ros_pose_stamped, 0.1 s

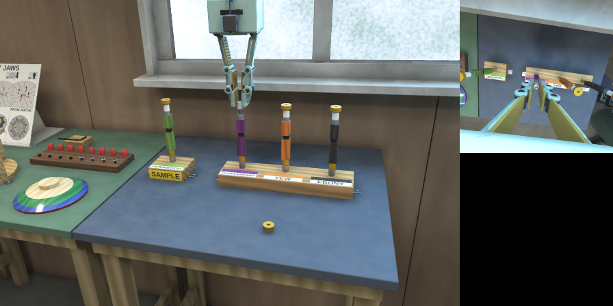R 819 -221 236, 0 0 -100, -100 2 0, 14. Base. Camera 562 721 515, 27 -87 -41, -96 -28 -5
pose: {position: {x: 0.8194, y: -0.2206, z: 0.2359}, orientation: {x: 0.702, y: -0.713, z: -0.001, w: 0.000}}
gripper: {position: 0.0144}
base: {forward: 0.0000, left: 0.0000, turn_left: 0.000}

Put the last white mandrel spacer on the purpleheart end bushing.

pose: {position: {x: 0.8194, y: -0.2206, z: 0.2229}, orientation: {x: 0.701, y: -0.713, z: 0.000, w: 0.000}}
gripper: {position: 0.0094}
base: {forward: 0.0001, left: 0.0000, turn_left: 0.000}
